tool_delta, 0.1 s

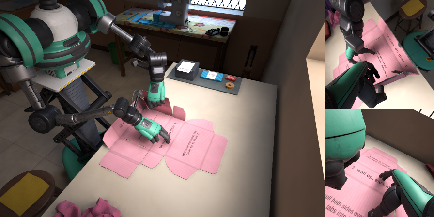R -29 680 583, 15 97 22, 91 -4 -42, 96, tips 15 -10 123, 24 104 125, 7 103 125, -10 40 66, -21 39 59. L -30 596 730, 17 85 49, 26 -52 81, 10, tips 17 -29 107, 18 -63 107, 7 -43 74, -10 -40 67, -21 -40 58. Base. Camera 697, 0 66 75, 100 0 0

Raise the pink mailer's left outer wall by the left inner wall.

R499496515502500501488t505504501i500500500m498497501r500500500l500500500 L495517504517501499505t501503498i500496500m500500500r500500500l500500501 B500500500
